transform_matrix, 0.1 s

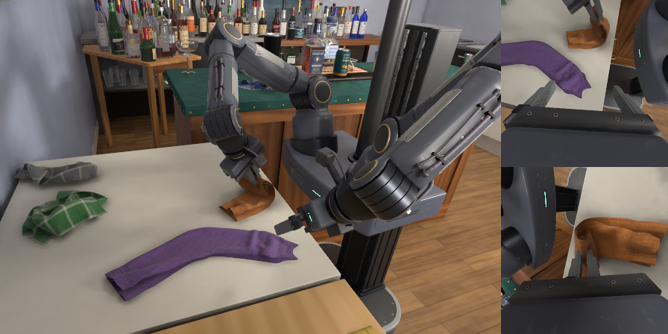R 351 8 843, -49 -19 -85, 79 31 -52, 8. L 357 256 887, 7 -67 -74, -99 -10 0, 110. Base. Camera 685 681 1301, -37 -79 -49, -91 40 4
right matrix: -0.359 0.794 -0.490 0.351 0.933 0.305 -0.189 0.008 0.000 -0.525 -0.851 0.843; gripper: 0.008
left matrix: 0.076 -0.995 0.069 0.357 -0.736 -0.103 -0.669 0.256 0.673 0.000 -0.740 0.887; gripper: 0.110
base: 0.000 0.000 0.000

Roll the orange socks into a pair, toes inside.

right matrix: -0.359 0.753 -0.551 0.356 0.933 0.289 -0.213 0.010 -0.002 -0.591 -0.807 0.833; gripper: 0.006
left matrix: 0.076 -0.995 0.069 0.356 -0.736 -0.102 -0.670 0.256 0.673 0.000 -0.740 0.887
